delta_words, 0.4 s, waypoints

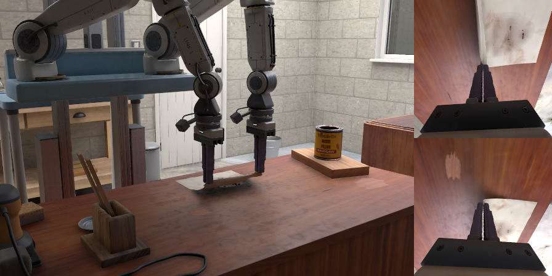R 2 352 1083, 0 100 0, -55 0 83, 2. L 148 353 1180, 0 100 0, -55 0 83, 2. Camera 403, 0 22 98, 100 0 0

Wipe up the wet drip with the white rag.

R right 20 down 10 near 30 tipaway 0 open 3 L right 20 down 10 near 30 tipaway 0 open 3
